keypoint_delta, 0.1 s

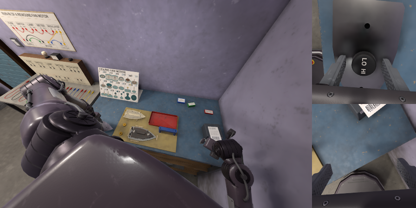R 308 602 170, 20 94 28, 81 0 -59, 110. L -474 790 407, 0 100 0, 21 0 98, 60. Head 36 51. Camera 838, 0 78 63, 100 0 0

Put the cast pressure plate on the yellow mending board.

L502481500500500499500499499 E500500
